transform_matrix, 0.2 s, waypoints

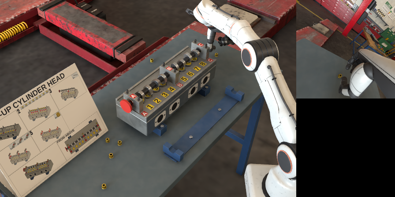R 255 -768 48, -1 1 -100, -73 -68 0, 17, tips 24 39 155, 24 94 156, 9 62 105, -14 57 94, -30 55 84. Base. Camera 478 805 1178, 5 -73 -68, -100 -7 0
matrix: 0.683 -0.730 -0.005 0.255 -0.730 -0.684 0.011 -0.768 -0.011 -0.004 -1.000 0.048; gripper: 0.017; thumb: 0.024 0.039 0.155; index: 0.024 0.094 0.156; middle: 0.009 0.062 0.105; ring: -0.014 0.057 0.094; little: -0.030 0.055 0.084
base: 0.000 0.000 0.000

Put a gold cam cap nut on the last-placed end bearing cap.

matrix: 0.683 -0.730 -0.005 0.255 -0.730 -0.683 0.008 -0.768 -0.009 -0.002 -1.000 0.032; index: 0.024 0.093 0.156
